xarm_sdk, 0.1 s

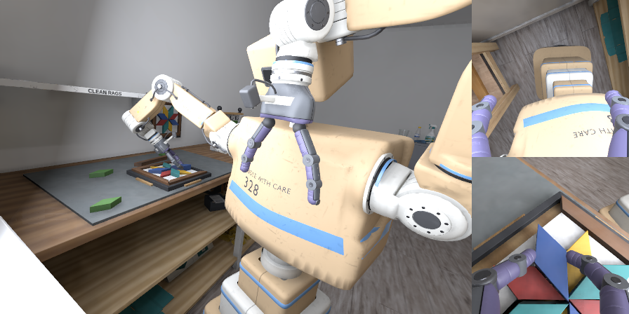R 56 -591 837, -62 34 -71, 46 89 1, 34, tips 0 -25 146, 0 25 147. L 227 97 1032, 0 0 -100, -1 -100 0, 126, tips 0 75 146, 0 -74 147. Base. Camera 504 311 1145, -64 -73 -24, -77 63 11
right.set_servo_cartesian([56.3, -591.2, 836.6, 179.1, -45.1, 153.0])
right.set_gripper_position(226)
right.move_thumb(0.0, -24.8, 146.1)
right.move_index(0.0, 25.4, 146.6)
left.set_servo_cartesian([227.5, 96.9, 1032.3, 180.0, 0.2, -0.5])
left.set_gripper_position(850)
left.move_thumb(0.0, 74.6, 146.0)
left.move_index(0.0, -74.0, 146.6)
base.move(0.0, 0.0, 0.0)

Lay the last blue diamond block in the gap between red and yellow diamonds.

right.set_servo_cartesian([55.5, -591.2, 830.6, 179.8, -45.0, 153.1])
right.set_gripper_position(129)
right.move_thumb(0.0, -19.5, 144.3)
right.move_index(0.0, 16.6, 144.6)
left.set_servo_cartesian([227.5, 96.7, 1032.3, 180.0, 0.1, -0.5])
base.move(-0.1, 0.2, 0.0)
